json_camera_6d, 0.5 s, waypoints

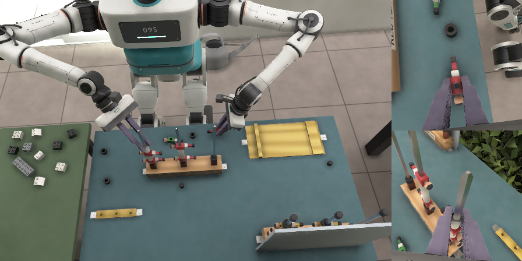R -168 50 1009, 56 74 38, -67 67 -32, 17. L 97 -2 1240, -33 46 82, -5 -88 47, 17. Base. Camera 1835, -4 -47 -88
{"right": {"position": [-0.168, 0.050, 1.009], "rotation": [0.491, 0.072, -0.868, -0.669, 0.670, -0.322], "gripper": 0.017}, "left": {"position": [0.097, -0.002, 1.240], "rotation": [-0.943, -0.111, -0.314, -0.054, -0.879, 0.474], "gripper": 0.017}, "base": [0.000, 0.000, 0.000]}

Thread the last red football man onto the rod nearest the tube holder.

{"right": {"position": [-0.167, 0.053, 1.015], "rotation": [0.491, 0.073, -0.868, -0.670, 0.670, -0.322], "gripper": 0.030}, "left": {"position": [0.096, 0.001, 1.231], "rotation": [-0.855, 0.186, -0.484, -0.424, -0.788, 0.446], "gripper": 0.000}, "base": [0.000, 0.000, 0.000]}
